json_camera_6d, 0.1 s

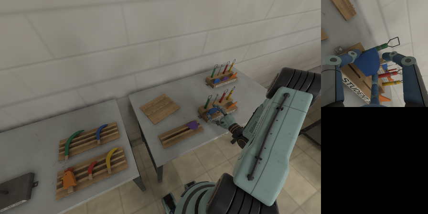R 342 17 801, -40 -62 68, 71 -67 -20, 65, tips 0 -45 147, 25 14 144, -40 25 147. Base. Camera 720, 0 -64 -76
{"arm": {"position": [0.342, 0.017, 0.801], "rotation": [-0.576, -0.405, -0.710, 0.714, -0.672, -0.196], "gripper": 0.065, "thumb": [0.000, -0.045, 0.147], "index": [0.025, 0.014, 0.144], "middle": [-0.040, 0.025, 0.147]}, "base": [0.000, 0.000, 0.000]}

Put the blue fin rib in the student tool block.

{"arm": {"position": [0.344, 0.022, 0.809], "rotation": [-0.576, -0.405, -0.711, 0.716, -0.669, -0.200], "gripper": 0.049, "thumb": [0.000, -0.034, 0.145], "index": [0.025, 0.014, 0.144], "middle": [-0.028, 0.010, 0.144]}, "base": [0.000, 0.000, 0.000]}
